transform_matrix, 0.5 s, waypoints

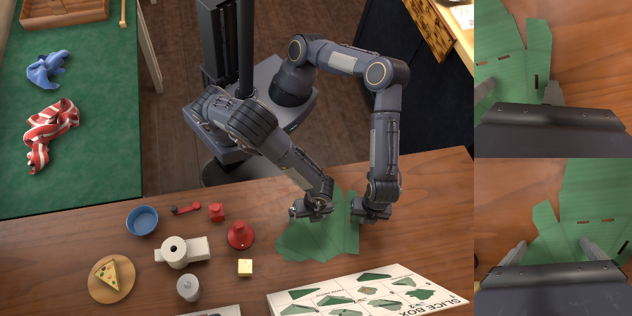R 464 -127 15, -1 -1 -100, 48 88 -2, 109. L 579 9 18, 2 1 -100, 73 68 3, 0. Base. Camera 669 -533 1116, -42 28 -86, 60 80 -3
right matrix: -0.879 0.476 -0.008 0.464 0.476 0.879 -0.015 -0.127 0.000 -0.017 -1.000 0.015; gripper: 0.109
left matrix: -0.678 0.734 0.024 0.579 0.735 0.678 0.013 0.009 -0.007 0.026 -1.000 0.018; gripper: 0.000
base: 0.000 0.000 0.000

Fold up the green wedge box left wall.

right matrix: -0.877 0.480 -0.029 0.464 0.481 0.875 -0.052 -0.128 0.000 -0.060 -0.998 0.006; gripper: 0.110
left matrix: -0.675 0.738 0.009 0.565 0.738 0.675 0.003 -0.004 -0.004 0.009 -1.000 0.043
